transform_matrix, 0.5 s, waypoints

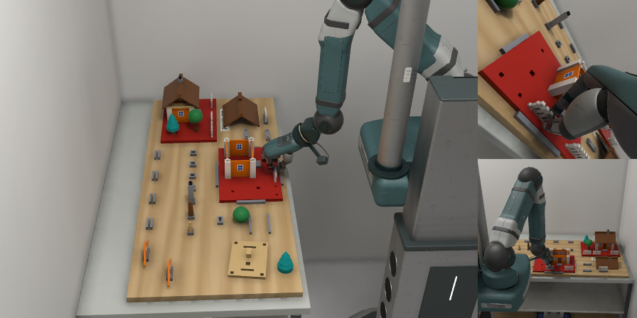R 222 401 52, 31 7 -95, 2 100 8, 0, tips 14 35 125, 16 54 126, 6 44 70. Base. Camera -1182 525 1118, 81 -1 -59, -2 -100 -1
matrix: -0.950 0.024 0.311 0.222 0.048 0.996 0.070 0.401 -0.308 0.082 -0.948 0.052; gripper: 0.000; thumb: 0.014 0.035 0.125; index: 0.016 0.054 0.126; middle: 0.006 0.044 0.070
base: 0.000 0.000 0.000

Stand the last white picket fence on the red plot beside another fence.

matrix: -0.950 0.024 0.311 0.222 0.048 0.996 0.070 0.401 -0.308 0.081 -0.948 0.056; gripper: 0.006; thumb: 0.015 0.032 0.124; index: 0.015 0.062 0.125; middle: 0.006 0.044 0.073
